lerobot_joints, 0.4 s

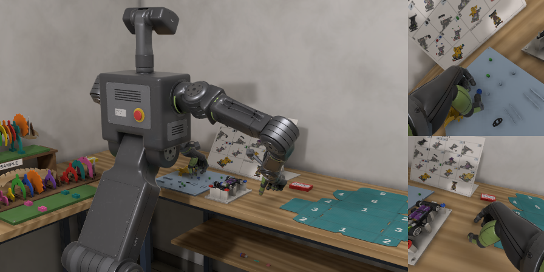R joints -48 75 2 121 -16 -12 114, 341 -308 48, 20 48 -86, 98 -13 15, 17, tips 15 24 124, 15 70 125, 7 44 74, -10 40 66, -21 39 60. L joints 55 35 -94 111 17 -70 80, 425 68 13, 0 0 -100, -98 19 0, 12, tips 18 -28 106, 17 -66 108, 6 -43 74, -10 -41 65, -21 -39 59. Torso joints 458. Base. Camera -1182 -1092 664, 80 56 -23, 57 -82 0
{"right_j1.pos": -48.3, "right_j2.pos": 75.2, "right_j3.pos": 1.7, "right_j4.pos": 120.7, "right_j5.pos": -16.4, "right_j6.pos": -11.6, "right_j7.pos": 113.8, "right_grip.pos": 18, "right_thumb_x.pos": 15.4, "right_thumb_y.pos": 24.3, "right_thumb_z.pos": 124.2, "right_index_x.pos": 15.2, "right_index_y.pos": 69.5, "right_index_z.pos": 125.2, "right_middle_x.pos": 6.6, "right_middle_y.pos": 43.6, "right_middle_z.pos": 74.0, "right_ring_x.pos": -9.7, "right_ring_y.pos": 39.7, "right_ring_z.pos": 66.4, "right_little_x.pos": -21.4, "right_little_y.pos": 39.3, "right_little_z.pos": 59.6, "left_j1.pos": 55.3, "left_j2.pos": 34.6, "left_j3.pos": -93.8, "left_j4.pos": 111.3, "left_j5.pos": 17.2, "left_j6.pos": -69.8, "left_j7.pos": 80.5, "left_grip.pos": 12, "left_thumb_x.pos": 17.8, "left_thumb_y.pos": -27.9, "left_thumb_z.pos": 106.4, "left_index_x.pos": 17.5, "left_index_y.pos": -66.2, "left_index_z.pos": 108.0, "left_middle_x.pos": 6.5, "left_middle_y.pos": -43.4, "left_middle_z.pos": 74.1, "left_ring_x.pos": -10.0, "left_ring_y.pos": -40.7, "left_ring_z.pos": 65.5, "left_little_x.pos": -21.2, "left_little_y.pos": -39.5, "left_little_z.pos": 59.5, "t1.pos": 458.1, "forward.pos": 0.0, "left.pos": 0.0, "turn_left.pos": 0.0}

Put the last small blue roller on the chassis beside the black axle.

{"right_j1.pos": -48.4, "right_j2.pos": 75.2, "right_j3.pos": 1.7, "right_j4.pos": 120.8, "right_j5.pos": -16.4, "right_j6.pos": -11.7, "right_j7.pos": 113.7, "right_grip.pos": 18, "right_thumb_x.pos": 15.1, "right_thumb_y.pos": 23.8, "right_thumb_z.pos": 124.2, "right_index_x.pos": 15.1, "right_index_y.pos": 69.6, "right_index_z.pos": 125.3, "right_middle_x.pos": 6.5, "right_middle_y.pos": 42.8, "right_middle_z.pos": 73.3, "right_ring_x.pos": -9.7, "right_ring_y.pos": 39.7, "right_ring_z.pos": 66.4, "right_little_x.pos": -21.4, "right_little_y.pos": 39.3, "right_little_z.pos": 58.9, "left_j1.pos": 54.8, "left_j2.pos": 34.6, "left_j3.pos": -93.9, "left_j4.pos": 111.0, "left_j5.pos": 16.1, "left_j6.pos": -70.6, "left_j7.pos": 81.2, "left_grip.pos": 13, "left_thumb_x.pos": 17.8, "left_thumb_y.pos": -28.0, "left_thumb_z.pos": 106.4, "left_index_x.pos": 17.4, "left_index_y.pos": -66.2, "left_index_z.pos": 108.0, "left_middle_x.pos": 6.5, "left_middle_y.pos": -43.4, "left_middle_z.pos": 74.2, "left_ring_x.pos": -10.1, "left_ring_y.pos": -40.7, "left_ring_z.pos": 65.4, "left_little_x.pos": -20.8, "left_little_y.pos": -39.5, "left_little_z.pos": 59.5, "t1.pos": 458.0, "forward.pos": 0.1, "left.pos": 0.0, "turn_left.pos": 0.0}
